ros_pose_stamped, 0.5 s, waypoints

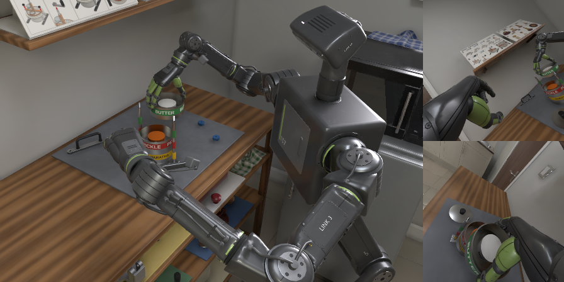R 366 -444 213, 1 3 -100, 92 39 2, 96, tips 15 -18 119, 21 112 122, 4 111 124, -13 108 121, -28 102 103. L 542 10 343, 18 -68 -71, -19 68 -71, 23, tips 15 -20 125, 15 -74 125, 6 -43 74, -9 -40 66, -21 -39 60. Base. Camera 571 844 933, -23 -80 -56, -97 25 5
right_pose: {position: {x: 0.3657, y: -0.4442, z: 0.2127}, orientation: {x: -0.554, y: -0.832, z: -0.013, w: 0.005}}
right_gripper: {position: 0.0960}
right_thumb: {thumb_x: 0.0152, thumb_y: -0.0185, thumb_z: 0.1194}
right_index: {index_x: 0.0213, index_y: 0.1118, index_z: 0.1216}
right_middle: {middle_x: 0.0041, middle_y: 0.1106, middle_z: 0.1236}
right_ring: {ring_x: -0.0126, ring_y: 0.1075, ring_z: 0.1213}
right_little: {little_x: -0.0278, little_y: 0.1020, little_z: 0.1034}
left_pose: {position: {x: 0.5416, y: 0.0100, z: 0.3426}, orientation: {x: -0.123, y: 0.916, z: -0.379, w: 0.049}}
left_gripper: {position: 0.0234}
left_thumb: {thumb_x: 0.0147, thumb_y: -0.0201, thumb_z: 0.1246}
left_index: {index_x: 0.0151, index_y: -0.0736, index_z: 0.1254}
left_middle: {middle_x: 0.0062, middle_y: -0.0434, middle_z: 0.0739}
left_ring: {ring_x: -0.0094, ring_y: -0.0397, ring_z: 0.0655}
left_little: {little_x: -0.0211, little_y: -0.0389, little_z: 0.0595}
base: {forward: 0.0000, left: 0.0000, turn_left: 0.000}

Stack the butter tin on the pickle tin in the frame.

right_pose: {position: {x: 0.3777, y: -0.4328, z: 0.2034}, orientation: {x: -0.554, y: -0.832, z: -0.014, w: 0.004}}
right_gripper: {position: 0.0959}
right_thumb: {thumb_x: 0.0126, thumb_y: -0.0094, thumb_z: 0.1215}
right_index: {index_x: 0.0204, index_y: 0.0997, index_z: 0.1254}
right_middle: {middle_x: 0.0049, middle_y: 0.1028, middle_z: 0.1247}
right_ring: {ring_x: -0.0121, ring_y: 0.1038, ring_z: 0.1223}
right_little: {little_x: -0.0279, little_y: 0.1027, little_z: 0.1030}
left_pose: {position: {x: 0.5413, y: 0.0101, z: 0.3427}, orientation: {x: -0.122, y: 0.916, z: -0.380, w: 0.049}}
left_thumb: {thumb_x: 0.0146, thumb_y: -0.0202, thumb_z: 0.1246}
left_index: {index_x: 0.0150, index_y: -0.0732, index_z: 0.1254}
left_middle: {middle_x: 0.0061, middle_y: -0.0436, middle_z: 0.0734}
left_little: {little_x: -0.0209, little_y: -0.0389, little_z: 0.0596}
base: {forward: 0.0000, left: 0.0001, turn_left: 0.000}
